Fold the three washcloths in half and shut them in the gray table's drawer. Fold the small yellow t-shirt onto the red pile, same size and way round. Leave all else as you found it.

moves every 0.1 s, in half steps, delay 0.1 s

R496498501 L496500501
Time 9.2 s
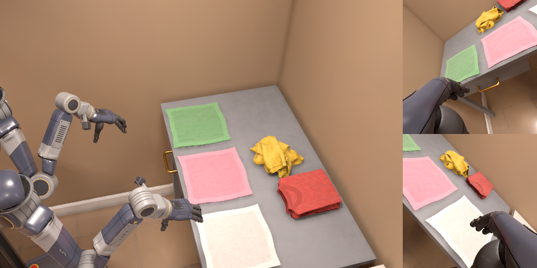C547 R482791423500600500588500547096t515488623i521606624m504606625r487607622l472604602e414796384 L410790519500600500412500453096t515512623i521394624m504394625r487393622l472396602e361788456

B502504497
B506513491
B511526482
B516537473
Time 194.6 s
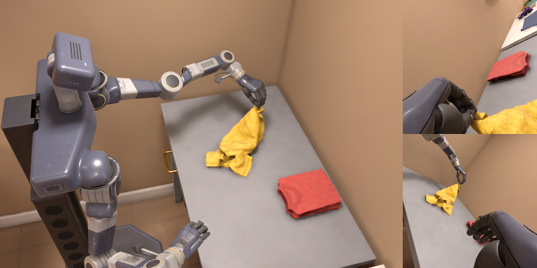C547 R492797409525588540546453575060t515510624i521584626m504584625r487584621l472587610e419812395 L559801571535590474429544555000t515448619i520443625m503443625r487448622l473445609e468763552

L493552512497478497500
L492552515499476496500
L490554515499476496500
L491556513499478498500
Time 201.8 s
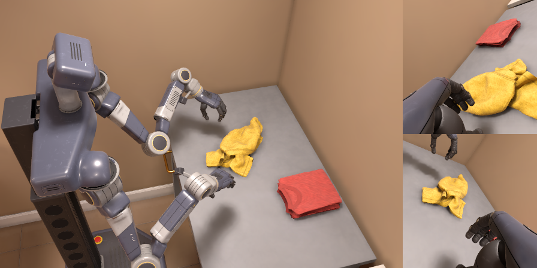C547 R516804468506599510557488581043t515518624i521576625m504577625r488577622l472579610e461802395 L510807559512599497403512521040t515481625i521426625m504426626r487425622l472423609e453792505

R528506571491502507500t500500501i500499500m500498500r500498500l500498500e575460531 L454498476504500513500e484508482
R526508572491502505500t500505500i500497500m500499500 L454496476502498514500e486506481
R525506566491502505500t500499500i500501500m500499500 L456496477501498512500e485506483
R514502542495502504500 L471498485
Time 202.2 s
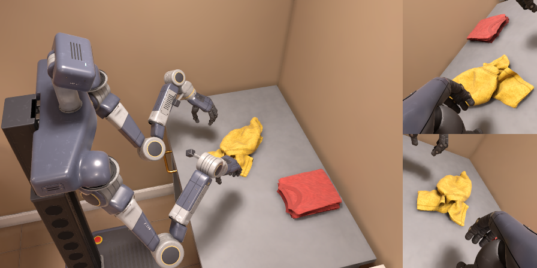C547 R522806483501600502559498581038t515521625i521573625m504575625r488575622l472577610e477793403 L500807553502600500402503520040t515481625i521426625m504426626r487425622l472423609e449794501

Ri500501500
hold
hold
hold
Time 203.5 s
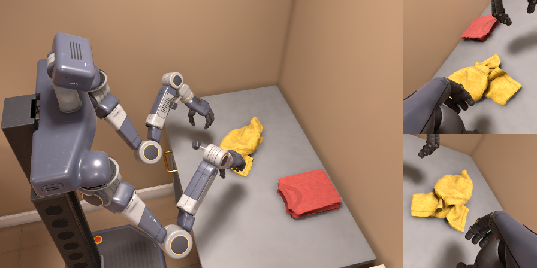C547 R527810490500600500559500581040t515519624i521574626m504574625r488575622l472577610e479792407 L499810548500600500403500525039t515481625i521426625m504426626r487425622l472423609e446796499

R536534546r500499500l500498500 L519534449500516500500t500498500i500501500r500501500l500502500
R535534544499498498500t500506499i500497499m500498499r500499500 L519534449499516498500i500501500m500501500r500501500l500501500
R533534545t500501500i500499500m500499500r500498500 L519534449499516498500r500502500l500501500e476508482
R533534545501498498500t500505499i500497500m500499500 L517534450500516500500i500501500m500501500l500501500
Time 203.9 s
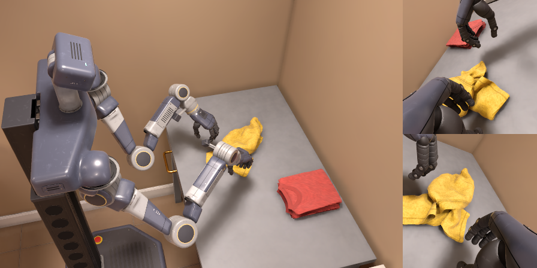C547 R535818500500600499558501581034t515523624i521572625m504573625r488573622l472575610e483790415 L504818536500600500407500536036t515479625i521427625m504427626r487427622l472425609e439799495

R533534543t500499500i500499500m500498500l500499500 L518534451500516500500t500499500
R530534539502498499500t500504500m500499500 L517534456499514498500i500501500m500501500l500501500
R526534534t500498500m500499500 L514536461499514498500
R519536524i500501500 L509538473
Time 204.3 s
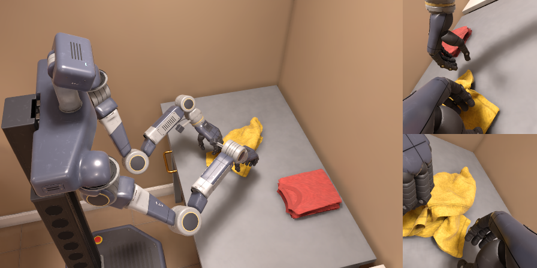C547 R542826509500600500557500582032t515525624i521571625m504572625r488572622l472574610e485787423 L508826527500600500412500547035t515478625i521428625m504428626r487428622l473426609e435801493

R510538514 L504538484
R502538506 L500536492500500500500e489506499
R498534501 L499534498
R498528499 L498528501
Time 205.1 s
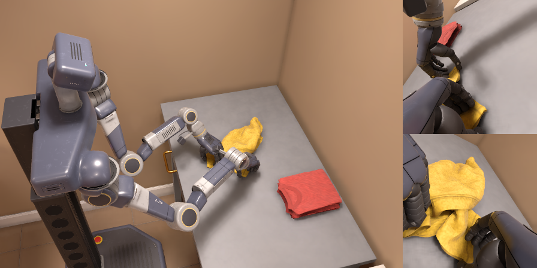C547 R544839511500600500557500582034t515522624i521571625m504571625r488572622l472574610e483790426 L509838524500600500412500547034t515478625i521429625m504429625r487428622l473426609e430804494

hold
R498502499
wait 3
Ri500500501m500500501
hold
hold
R498506501 Lm500499501
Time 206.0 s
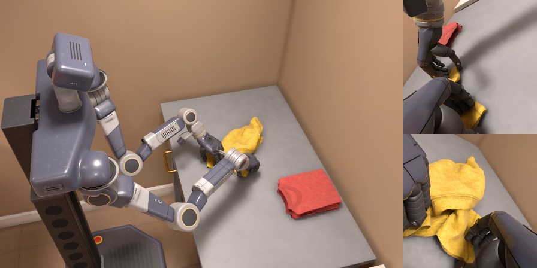C547 R544838511501600501557499582034t515522624i521571626m504571625r488572622l472574610e483790426 L509838524501600500412501547034t515478625i521429625m504429625r487428622l473426609e429804494

hold
R498506499 Lr501500500
Rm500501500
hold
Ri500501499
Lm500498501
R498506499 Lr499500500
hold
Rm500502501
R498504499i500501501
R498502499 Lr500499500
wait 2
Lr500499501
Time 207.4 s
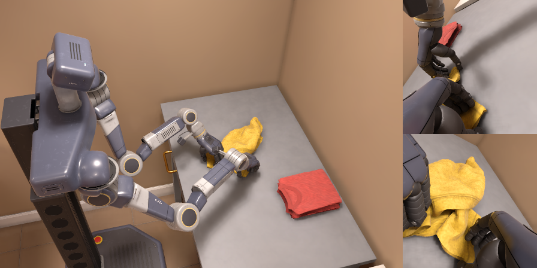C547 R544838511500600501557499582034t515522624i521571626m504571625r488572621l472574610e483790426 L509838524501600500412501547034t515478625i521429625m504429625r488428622l473426609e429804494

hold
Rm500501501
hold
Ri500499500m500500501r500499500 Lt500499500m500499501r500501500l500501500
Rt500502500i500498500m500499500r500494500l500494500 Lt500494499i500502500m500501500r500506500l500506500
Rt501512498i500493499m500496499r500494500 Lt501484496i500507498m500504499
Rt500503500i500497500m500498500 Lt502476493i500512497m500506498
Rt501513497i500492498m500495499r500497500l501496500 Lt502480494i500511498m500506499r500503500l500503500
Rt502520493i500487496m500493498r500497500l501496500 Lt502482494i500510498m500506499r500503500
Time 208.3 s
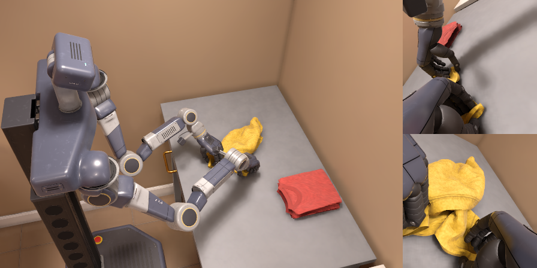C547 R544839511500600501557499582024t516529623i521567625m504568625r488566621l472568610e483790426 L509838524501600500412501548005t516457619i521439623m504434623r488434622l473432609e429804494

Rt502526491i499485496m500491498r500497500 Lt501491497i500507499m500506500r500504500l500504500
Ri499489497r500497500l500497500 Lt501490496i499508498m500506499r500504500l500504500
Ri499491498m500495499r500496500l500497500 Lt501492497m500505499r500504500l500505500
Rt501512495i500489497m500495499r500495500l500496500 Lt501488495i499511497m500506499r500504500l500504500
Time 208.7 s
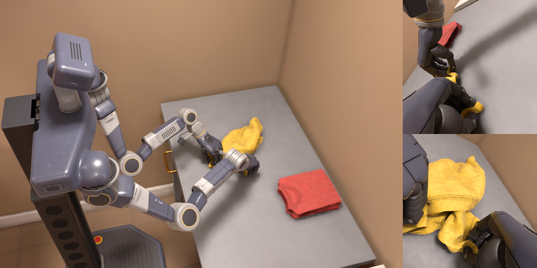C547 R544839511500600500557500582000t516545619i520559623m504560623r488562622l473564610e483790426 L509838524501600500412500548000t517455619i520440624m504439623r488438622l473437609e429804494

Rm500495499r500495500l500496500 Lt501489496i500510497l500503500
Rt502514494i500488496m500495499r500496500l500496500 Lt502486494i500513496m500506499r500503500l500502500
Rt502515494i499487496m500494499r500497500l500496500 Lt502484493i500514495m501506498r500503500l500503500
Ri499486495r500497500 L496502501
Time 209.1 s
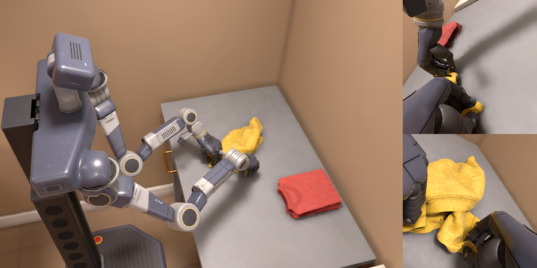C547 R544839511500600501557499582000t517545620i521558624m504558623r488557622l472559610e483790426 L509838524501600500412500548000t517454620i521439625m504441624r488442622l473440609e429804494

Rt502516493m501494498 Lt502483492i499515495m501506498r500502500
Rt502517492i500484494m501493498r500497500l500498500 Lm500507498r500502500l500501500
Li499516494l500501500
Rl500498500 Lt502482491i499517494r500502500
Rt502518491i499483494m500493497r500499500 Lm500507498l500502500
Rr500499500l500498500 Lr500502500
hold
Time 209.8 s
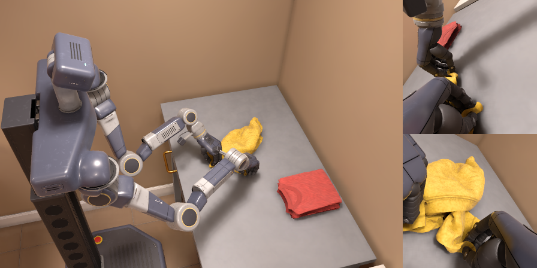C547 R544839511500600501557499582000t517545621i522557625m504555624r488552622l472554610e483790426 L509838524501600500412500548000t516455621i520440625m504442624r487445622l473444609e429804494

Rt501519491i498483493r500499500 Li500517493m501507497
Rm501493497 Lt502481490l500501500
Rr500499500 Lr500501500
Rt502520491
R498496499l500499500 L499496502
R497484497i499482493 L499484504
R498474492t502520490r500499500 L500474508
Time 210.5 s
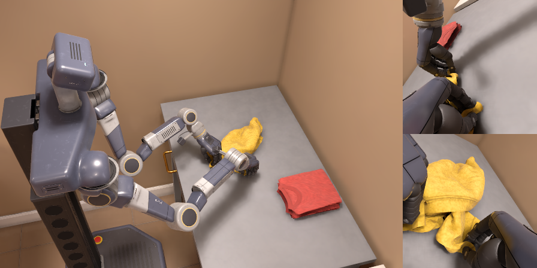C547 R544838510500600500557500582000t517545621i521558626m505555624r488551622l472553610e484790426 L509838524500600500412500548000t516455621i520440625m504443624r487446622l473445609e430804494

R497466488m500492497 L498470509
R495464483499502498500l500499500 L499468513499494498500
R491462475501508498500i497481492r500499500 L500464516499484496500
R491462467503512497500 L502462522498478494500e511486489
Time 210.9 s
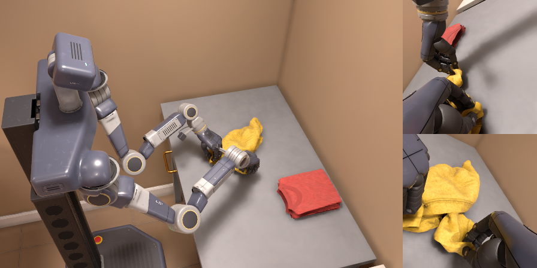C547 R543831508501600500558499581000t517546621i523558626m504554625r488550622l472552610e483790422 L510831527501600500410501544000t516455621i520440625m504443624r487446622l473445609e433802494

R490462463505512496500 L503460524498476494500e513486486
R492460463505512496500 L501460525498476494500e514488490
R492460463503514497500 L501460527500476494500e512488490
R492458463503514495500t503521490 L501460527500476494500t502481491
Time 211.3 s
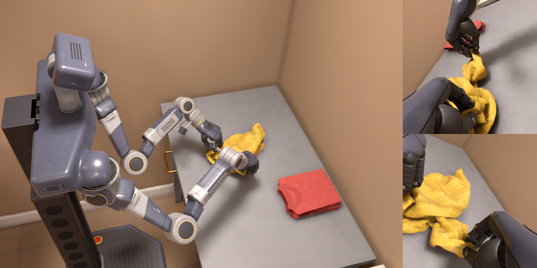C547 R542822500504600504566494575000t516546621i520558626m504554625r488550622l472552610e480792414 L511822532506600499404506527000t516454621i520440625m504442624r487446622l473445609e435799491

R490460463505512495500 L501460527498476494500
R489460461505512496500 L501458527498476494500
R491460461503514497500i499480492m500492496 L501458527498476494500i500518493
R492460463503514497500r500499500l500499500e494500477 L503460526500474494500t502481490m500508497r500501500
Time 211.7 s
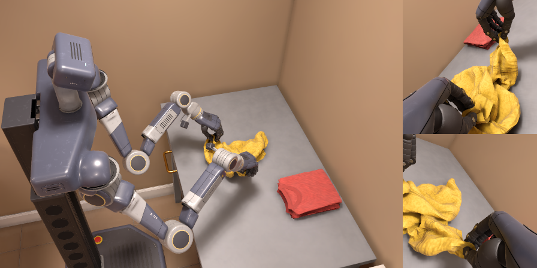C547 R540814491508599507573489568000t516546621i520558626m504555625r488550622l472552610e477795409 L512814538510599500401510509000t516454621i520439625m504442625r487446622l473445609e438796490

R490460463503512497500i500479492 L501462527500476494500
R492470473503508497500t504521489 L499470519498482494500
R495486489 L498486509t502480490
Rm501493497
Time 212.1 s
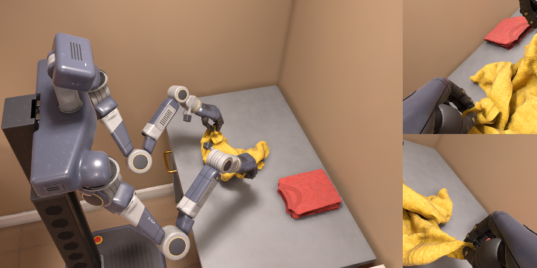C547 R539807485511599509577486562000t517546621i523557626m503553624r488549622l472551610e475795405 L512807543514599501401514494000t516454621i520439625m504443625r487447622l473445609e440794489

Rt502521489
Rm501493497l500499500 Li500519493l500501500
Rr500499500
hold
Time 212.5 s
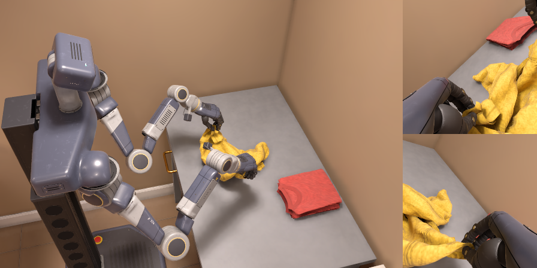C547 R539807485511599509577486562000t517546621i523557626m503552624r488548622l472550610e476795405 L513807543514599501401514494000t516454621i520440626m504443625r487447622l473446609e440794489

R497498503
Lm501508496r500501500
hold
hold
R497468488504506493500 L499468502502494493500e506488490
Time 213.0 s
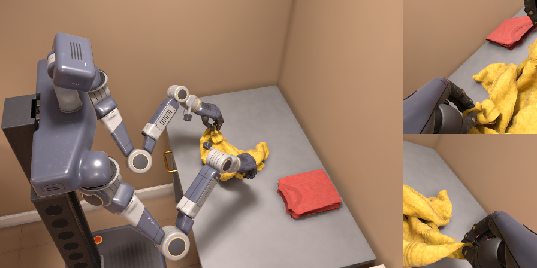C547 R539807485511599509577486562000t517546621i523557626m503552624r488548622l472550610e476795406 L512807543514599501401514494000t516454621i520440626m505443625r487448622l473446609e440794489

R496436478508512485500 L500438508504486484500e508480483
R495424474510514485500 L500426508505482482500
R495426474508514485500 L501426510505484482500
R497428476508514485500 L503426510503484482500
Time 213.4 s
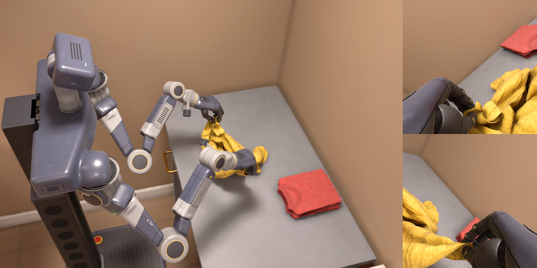C547 R539792480523596514581473553000t517546621i523557626m503552624r488548622l472550610e475794403 L514792545526596506405526484000t516454621i520440626m505443625r487448622l473446609e442790485

R498428478508514485500 L503428512503484482500e513476486
R496428478510514483500 L503428512503484482500e512476484
R494428479510514483500 L501428510503484482500e511478487
R494426479508514485500 L501428510505484482500e509478487
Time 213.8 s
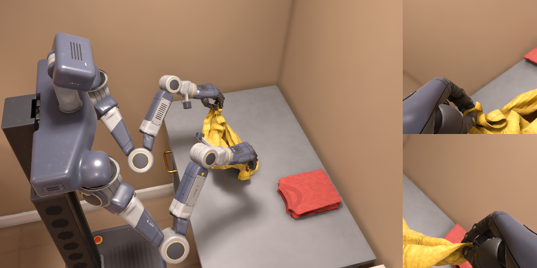C547 R539776475536592518582460542000t517546621i523557626m503552624r488548622l472550610e477792402 L515776547537592512412539473000t516454621i520440626m505443625r487448622l473446609e444785483

R495426481508512485500 L501426510505484482500
R496426485508510483500e521472494 L500426508505488482500
R494424487506510484500i496480492 L500426506506492484500
R493424490504510486500 L500424506506492486500
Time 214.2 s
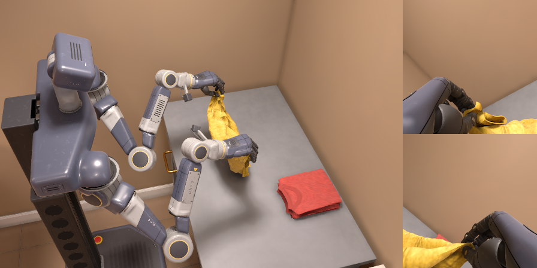C547 R539759471548586519579448532000t516546621i522557626m503552624r488548622l472550610e481787401 L516760549547586520421551467000t516454621i520440626m505443625r487448622l473446609e447780481

R492424492504510486500i497479491 L500424506506494486500
R493424491504510484500t503522489 L499424504506494486500e517466495
R493424491504508484500 L499424504506494486500e517464493
R493422491504508484500t502522489m501493497 L499424504506494486500e518468497
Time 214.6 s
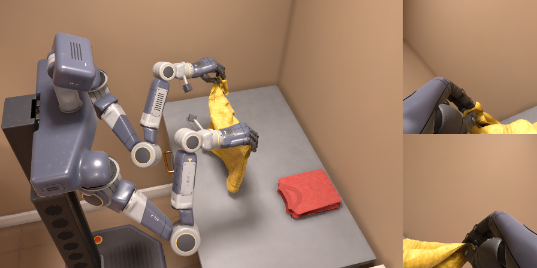C547 R539743469558579518575439525000t517547622i522558627m503551624r488548622l472550610e488778403 L517743550555579526428561466000t516454621i520439626m505443625r487448622l473446609e451772480

R493422491504510484500 L500424506506494486500e519470503
R492424492506510486500r500499500l501499500 L500424506508494485500e515470502
R492430494506508486500i497478491 L498430507506494486500
R495456497 L497456503504496491500
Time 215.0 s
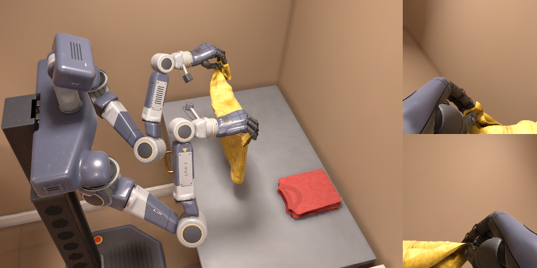C547 R538726467568572517570430517000t518547622i523557627m503550624r488547622l473549610e493768405 L518726551561572533437570466000t516454621i520439626m505443625r487448622l473446609e455765480

R498484499m501494497
R498498501t501522488
L498500501
Rm501493497
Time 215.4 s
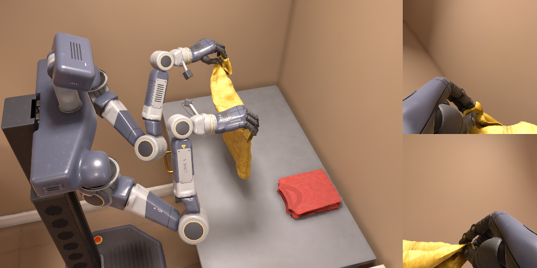C547 R538724467568571517569430517000t517547622i527555626m503550624r488547622l473549610e493767405 L518724551562571534438571466000t516454621i520439626m505443625r487448622l473446609e455765480

hold
hold
hold
hold
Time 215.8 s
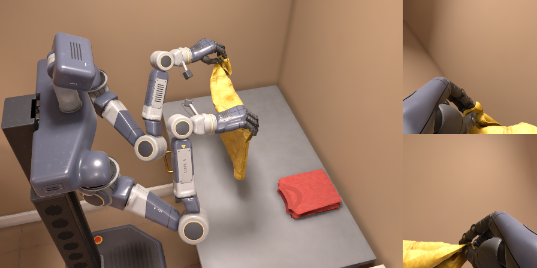C547 R538724467568571517569429517000t517547622i527555626m503550625r488547622l473549610e493767405 L518724551562571534438571466000t516454621i520439626m505443625r487448622l473446609e455765480

hold
hold
hold
hold
